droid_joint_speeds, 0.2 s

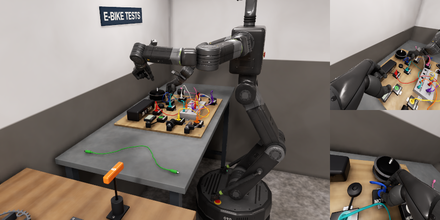R joints 73 16 -106 96 30 -80 131, 480 -3 886, 14 24 -96, 86 -50 0, 0, tips 15 38 123, 16 58 124, 6 45 63, -10 43 56, -22 42 51. L joints 77 76 -74 77 133 -75 -23, 435 397 1114, -29 -50 -82, -86 51 0, 11, tips 15 -29 125, 15 -66 126, 6 -43 74, -10 -40 66, -22 -39 59. Torso joints 388. Base. Camera -112 1570 1421, 35 -87 -35, -93 -36 -2

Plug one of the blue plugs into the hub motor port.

[-0.04, -0.01, -0.01, -0.05, -0.04, 0.04, 0.00, 1.00, 0.000, 0.000, 0.000, 0.000, 0.000, 0.000, 0.000, 0.000, 0.000, 0.000, 0.000, 0.000, 0.000, 0.000, 0.000, 0.00, -0.01, 0.00, -0.01, 0.00, 0.00, 0.00, 0.89, 0.000, 0.000, 0.000, 0.000, 0.000, 0.000, 0.000, 0.000, 0.000, 0.000, 0.000, 0.000, 0.000, 0.000, 0.000, 0.000, 0.000, 0.000, 0.00]
